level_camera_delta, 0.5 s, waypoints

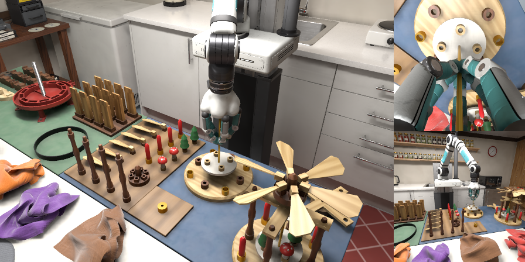R 52 518 713, -1 100 -1, 75 0 -67, 2, tips 0 -9 146, 8 -2 146, 6 7 147, -5 8 147, -9 -3 147. Base. Camera 1509, -1 57 82, 100 2 0

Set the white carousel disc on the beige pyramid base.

R501502500501500500498t499506496i490504494m497494497r505495496l506500497 B500500500
